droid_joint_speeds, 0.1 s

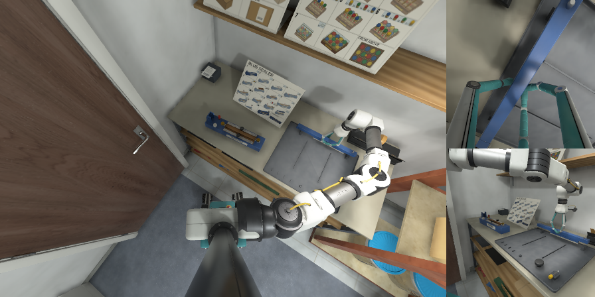R joints 70 75 -85 49 -85 75 7, 478 -700 64, 1 0 -100, -83 56 -1, 20, tips 0 -24 198, 4 12 195, -4 12 194. Torso joints 401. Base. Camera 45 -16 1100, 36 0 -93, -3 -100 -1

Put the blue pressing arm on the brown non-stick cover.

[0.00, 0.00, 0.01, 0.00, -0.01, 0.01, 0.00, 0.78, 0.000, 0.000, 0.000, 0.000, 0.000, 0.000, 0.000, 0.000, 0.000, 0.000, 0.000, 0.000, 0.00]
